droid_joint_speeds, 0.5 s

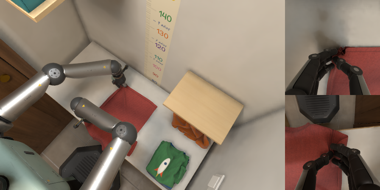R joints 87 -5 -108 95 -70 -6 100, 385 111 54, 0 6 -100, 0 100 6, 0, tips 0 -6 143, 23 3 144, 0 11 147, -23 4 144. L joints 89 5 -126 46 -59 21 -132, 687 131 38, 5 0 -100, -1 -100 0, 0, tips 0 9 144, 23 3 144, 0 -8 148, -23 0 145. Torso joints 745. Base. Camera 372 -292 1176, 28 21 -94, 62 -78 1

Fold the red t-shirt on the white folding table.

[-0.06, -0.03, -0.05, -0.07, 0.03, -0.03, -0.04, 1.00, 0.000, -0.005, 0.003, 0.000, 0.004, 0.002, 0.000, 0.003, 0.001, 0.000, 0.002, 0.002, 0.00, 0.00, 0.00, 0.00, 0.00, 0.00, 0.00, 1.00, 0.000, 0.000, 0.000, 0.000, 0.000, 0.000, 0.000, 0.000, 0.000, 0.000, 0.000, 0.000, 0.000, 0.000, 0.000, 0.000]
